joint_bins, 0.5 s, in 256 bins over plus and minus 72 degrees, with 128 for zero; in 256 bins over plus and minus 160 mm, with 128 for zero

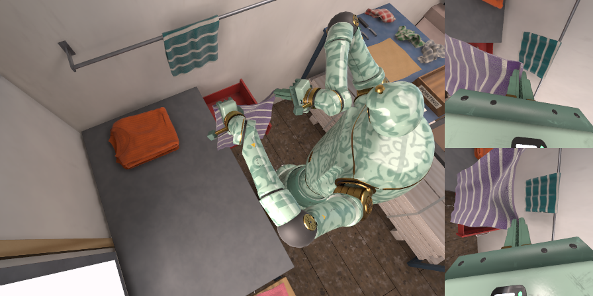R joints 136 10 -88 117 132 -140 79, 415 -30 1305, 82 -22 -53, 51 -13 85, 3. L joints 140 39 -121 97 123 -33 -71, 594 100 1297, 62 -58 -53, 39 -36 85, 3. Torso joints 362. Base. Camera 419 509 1996, 14 -34 -93, -92 -39 1

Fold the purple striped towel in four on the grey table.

128 128 128 128 128 128 128 1 128 128 128 128 128 128 128 4 128 171 138 141
